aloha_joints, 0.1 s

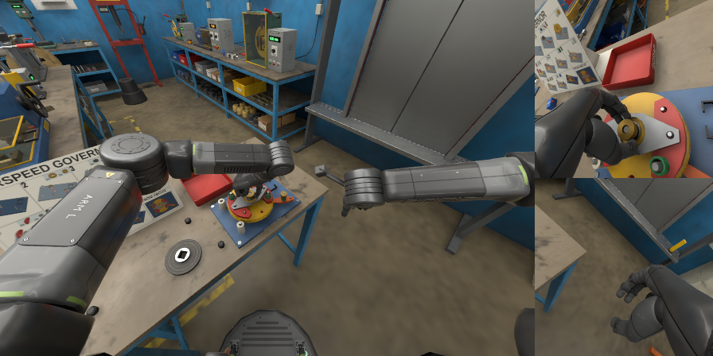R joints 106 50 -121 129 54 -90 125, 400 -254 113, 0 0 -100, 75 -67 0, 31, tips 15 24 124, 24 70 126, 6 70 125, -10 40 66, -22 39 60. L joints 88 8 -101 84 69 -109 146, 479 61 94, 1 -1 -100, -32 -95 0, 32, tips 15 -23 124, 23 -70 126, 7 -70 125, -10 -40 66, -22 -40 59. Torso joints 384. Base. Head 0 45. Camera 74 -2 579, 70 0 -71, 0 -100 0
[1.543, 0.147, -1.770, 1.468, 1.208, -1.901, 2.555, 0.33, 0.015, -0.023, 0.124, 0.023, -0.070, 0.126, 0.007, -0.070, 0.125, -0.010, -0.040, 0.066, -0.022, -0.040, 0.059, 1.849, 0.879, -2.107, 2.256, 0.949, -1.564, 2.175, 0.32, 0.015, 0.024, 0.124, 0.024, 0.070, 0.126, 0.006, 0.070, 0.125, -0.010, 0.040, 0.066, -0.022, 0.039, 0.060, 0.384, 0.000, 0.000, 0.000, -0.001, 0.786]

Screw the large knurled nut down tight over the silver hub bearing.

[1.575, 0.083, -1.811, 1.319, 1.385, -1.930, 2.744, 0.15, 0.015, -0.026, 0.125, 0.023, -0.064, 0.126, 0.007, -0.065, 0.125, -0.010, -0.040, 0.066, -0.021, -0.039, 0.059, 1.853, 0.878, -2.104, 2.259, 0.954, -1.568, 2.174, 0.33, 0.014, 0.024, 0.125, 0.024, 0.070, 0.126, 0.006, 0.069, 0.125, -0.010, 0.040, 0.066, -0.021, 0.039, 0.059, 0.383, 0.000, 0.000, 0.000, -0.001, 0.786]
